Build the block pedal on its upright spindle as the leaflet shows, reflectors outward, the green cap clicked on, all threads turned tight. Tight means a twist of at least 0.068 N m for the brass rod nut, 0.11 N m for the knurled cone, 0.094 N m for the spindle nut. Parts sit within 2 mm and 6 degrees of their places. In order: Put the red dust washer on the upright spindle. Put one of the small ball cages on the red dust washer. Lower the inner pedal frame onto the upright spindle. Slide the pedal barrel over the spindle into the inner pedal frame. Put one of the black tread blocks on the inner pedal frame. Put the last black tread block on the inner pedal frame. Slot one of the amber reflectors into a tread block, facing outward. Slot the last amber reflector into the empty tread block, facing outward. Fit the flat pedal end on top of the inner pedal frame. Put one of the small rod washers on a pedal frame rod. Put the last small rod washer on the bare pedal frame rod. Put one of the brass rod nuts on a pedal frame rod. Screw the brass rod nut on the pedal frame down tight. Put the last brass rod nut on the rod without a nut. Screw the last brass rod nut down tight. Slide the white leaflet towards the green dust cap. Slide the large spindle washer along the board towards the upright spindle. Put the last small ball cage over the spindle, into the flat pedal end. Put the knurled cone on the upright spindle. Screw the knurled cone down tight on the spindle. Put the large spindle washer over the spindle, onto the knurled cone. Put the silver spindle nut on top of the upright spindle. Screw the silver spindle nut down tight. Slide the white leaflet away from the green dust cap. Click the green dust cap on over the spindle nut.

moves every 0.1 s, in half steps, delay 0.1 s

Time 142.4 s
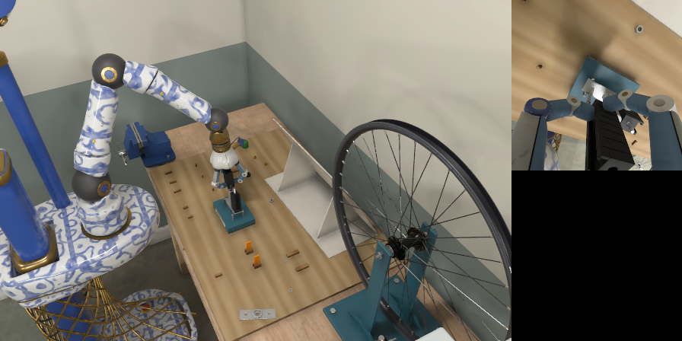C542 R464756521507600495542493409017t500490625i519506632m482507632e392649520

R497502501
R496502500
hold
hold
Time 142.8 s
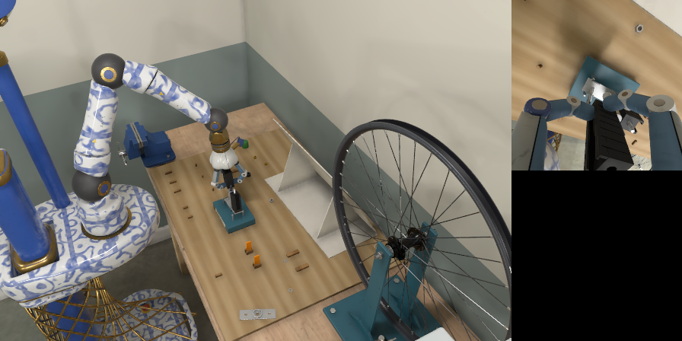C542 R464756521508600495542493409017t500489626i519506632m482507632e392649520

hold
R499510502
R499518502
R499524502
R500526500
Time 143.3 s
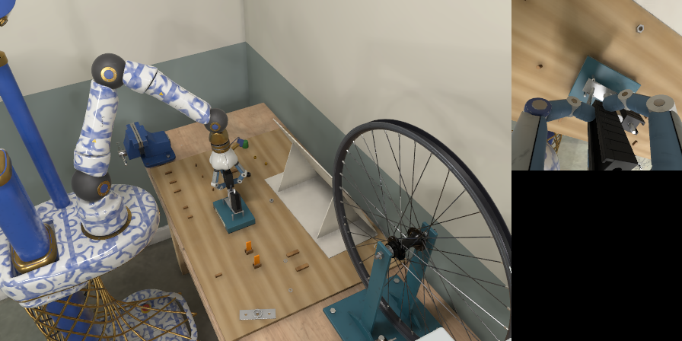C542 R464757521508600496542493409017t500490624i519506632m482507632e392649520

hold
hold
R499520497t500493510
hold
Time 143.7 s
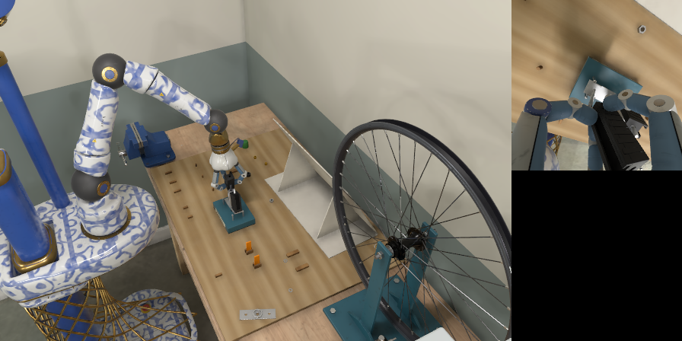C542 R464758522508600496542493409016t500491620i519507632m482508632e392650521

hold
R503500499500500500500
hold
R502506501
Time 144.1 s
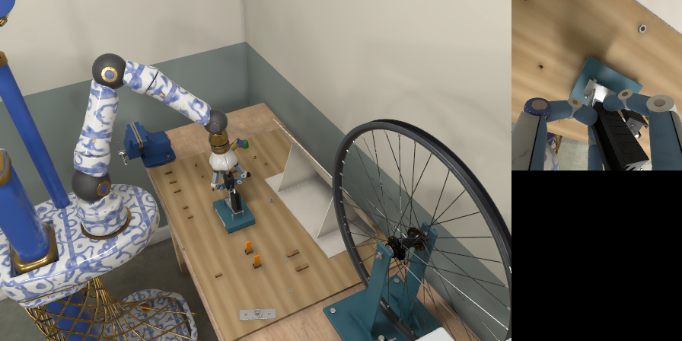C542 R464757521508600496542493409016t500491622i519506632m482507632e392649520

Rt500495507
hold
hold
R500512500
